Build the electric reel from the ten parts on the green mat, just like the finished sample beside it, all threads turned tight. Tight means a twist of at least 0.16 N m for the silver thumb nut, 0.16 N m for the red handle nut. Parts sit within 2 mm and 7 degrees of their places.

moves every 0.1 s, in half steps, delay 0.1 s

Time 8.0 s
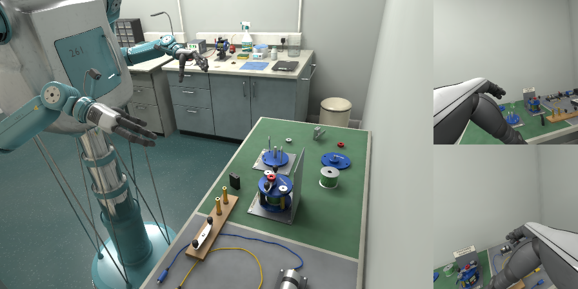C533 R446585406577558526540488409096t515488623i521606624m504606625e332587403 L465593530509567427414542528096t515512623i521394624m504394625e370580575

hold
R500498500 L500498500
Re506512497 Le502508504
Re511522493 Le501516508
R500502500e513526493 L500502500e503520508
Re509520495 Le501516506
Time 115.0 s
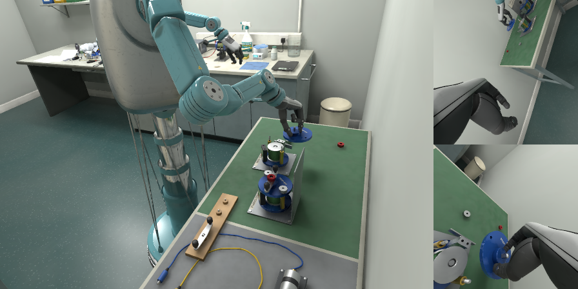C533 R551630468517594470587500549017t516524624i515566625m507545563e482571411 L516613627525594524431500572011t516472624i516435625m506457574e422547650

R422510513500514500500e463518504
R455522509500510502500
R483526504500506502500
R498520502
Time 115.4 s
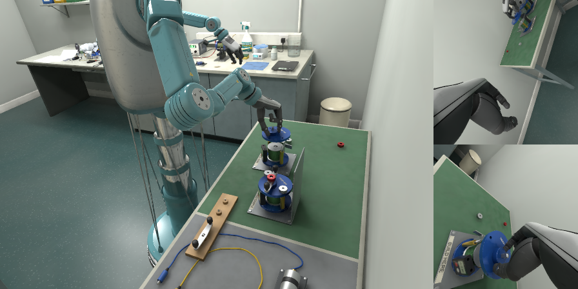C533 R536630471514594469592500540017t516524624i516567625m507545563e474574411 L515613627525594524431500572011t516472624i516435625m506457574e422547650

R500512502
hold
hold
hold
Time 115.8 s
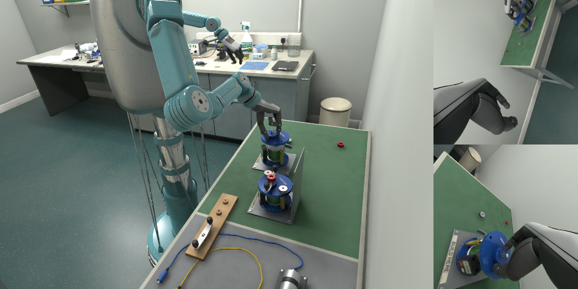C533 R535633471513594468592500539017t516524624i516567625m507545563e473576412 L516613627525594524431500572011t516472624i516435625m506457574e422547650

R500502500
R500506498502498500500
R498510498
R500510498502498500500
R500510498502498500500
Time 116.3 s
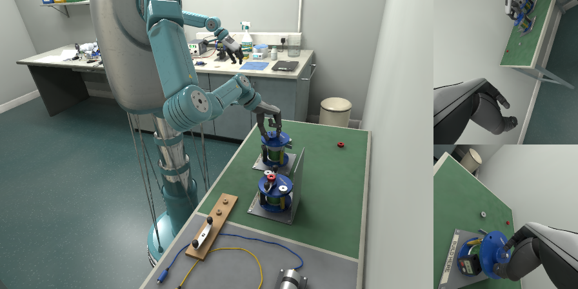C533 R535635471513594469592500540017t516524624i516567625m507545563e473575412 L516613627525594524431500572011t516472624i516435625m506457574e422547650

R500508498
R500506500
R500504500
R500504500
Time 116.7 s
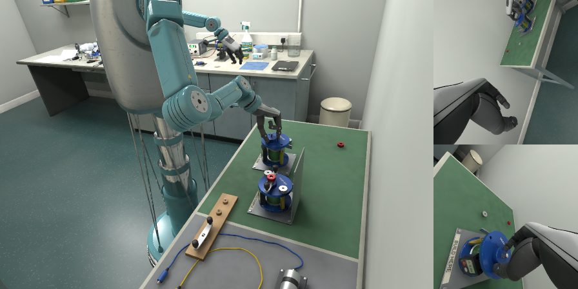C533 R535637471514594470591500540017t516524624i516567625m507545563e472575412 L516613627525594524431500572011t516472624i516435625m506457574e422547650

R500506500
R500506502
R500504502
R500506500
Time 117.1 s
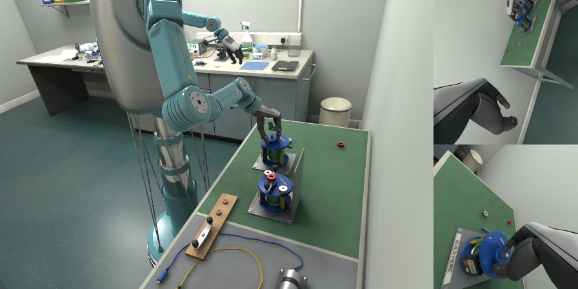C533 R535638471513594470591500540017t515524624i516567625m507545563e472576412 L516613627525594524431500572011t516472624i516435625m506457574e422547650

R500508500
R500510500
R500510500
R498510500
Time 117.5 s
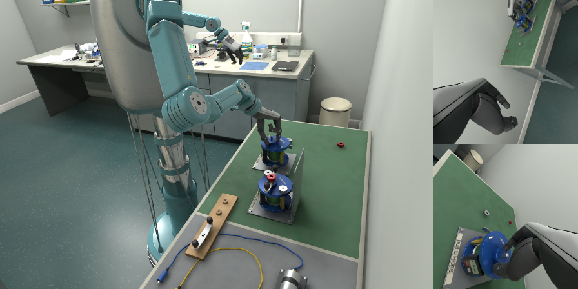C533 R535640471514594470591500541017t515524624i516567625m507545563e472576413 L516613627525594524431500572011t516472624i516435625m506457574e422547650

R498508500
R500506500
R500506502
hold
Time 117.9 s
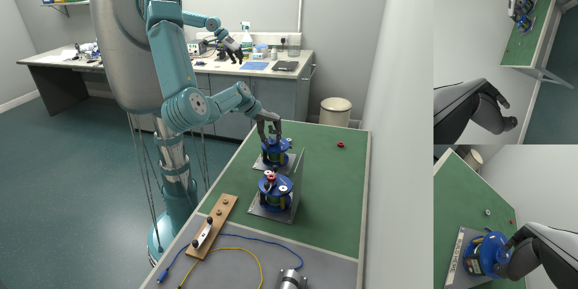C533 R535641471514594470591499540017t515524624i515567625m507545563e471577413 L515613627525594524431500572011t516472624i516435625m506457574e422547650

R500500500
hold
hold
hold
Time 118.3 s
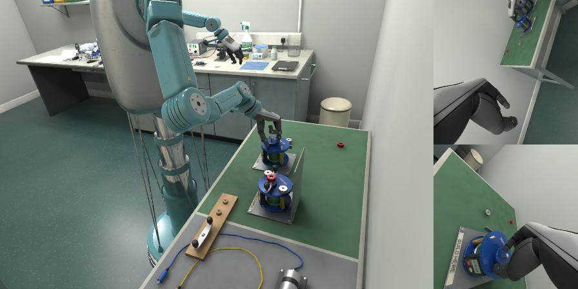C533 R535641471514594470591500540017t515524624i515567625m507545563e471577413 L516613627525594524431500572011t516472624i516435625m506457574e422547650

hold
R500500500
hold
R500502500
R500504498
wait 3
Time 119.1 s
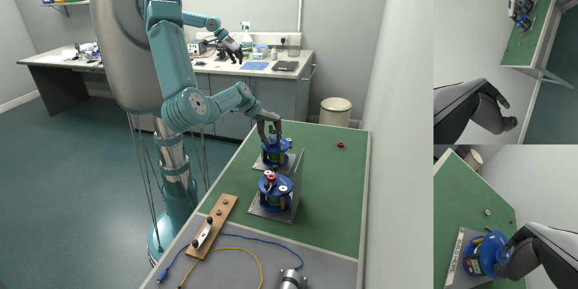C533 R535641471514594470591499541017t515524624i515567625m507545563e471577413 L515613627525594524431500572011t516472624i516435625m506457574e422547650

R500500500
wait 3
Rt501510498i501489498
R500502500t500502500i500498500
R500504500t500499500i500501500
Rt500499500i500501500
R500504498t500498500i500502500
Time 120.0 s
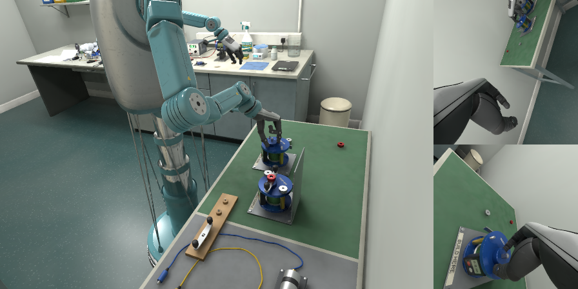C533 R535641471514594470591499541019t515522625i515568626m507545563e471577413 L515613627525594524431500572011t516472624i516435625m506457574e422547650

Rt501497500i501503500
Rt501493500i501508500m500499503
Rt501493500i501509500m500499506
Rt501494500i500509500
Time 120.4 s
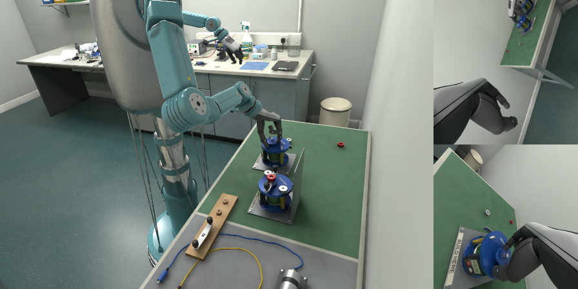C533 R536641471514594470591499541025t515518624i516572626m507544565e471577413 L515613627525594524431500572011t516472624i516435625m506457574e422547650

Ri500507500m499500506
Rm499500506
hold
R500500500t501502500i500499500
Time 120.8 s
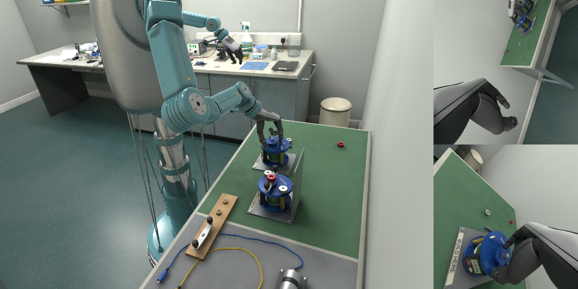C533 R535641471514594470591499541031t515515624i516578625m506544573e471577413 L515613627525594524431500572011t516472624i516435625m506457574e422547650

R500494500t501509499i500490499m500500499
R500484500t501516498i501484498m500500497
R500474500t501517497i502484497
R500470498t499495501i499506501m500500502
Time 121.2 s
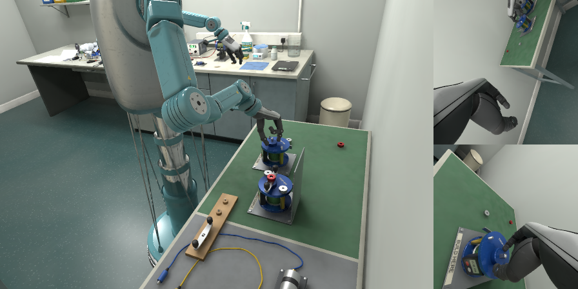C533 R535639471513595470591500540016t516525623i516568624m506544571e472577413 L516613627525594524431500572011t516472624i516435625m506457574e422547650

R500474498t499489502m500500502
R500482500m500500502
Rt500496500m500500501
Rt500499500
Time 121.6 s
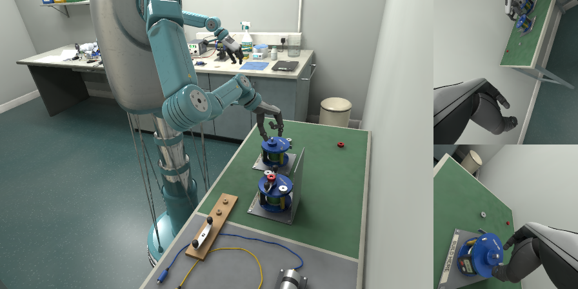C533 R535634470514594470591500541026t515518625i515575626m506544573e472575411 L516613627525594524431500572011t516472624i516435625m506457574e422547650

Rm500500501
hold
Ri500501500
Rt500495501i501506501m500500507
Rt500485501i501517501m499506527
Rt501479501i504523500m498532546
Rt501479499i506519499m498553541
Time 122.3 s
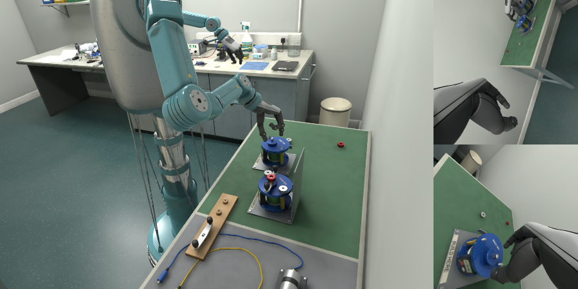C533 R535634470514594470591500540036t515512626i516584627m506543585e473575411 L516613627525594524431500572011t516472624i516435625m506457574e422547650

Rt500484497i505511498m501548521
Ri505506498m502528504
Rm502517500
Rm501510500
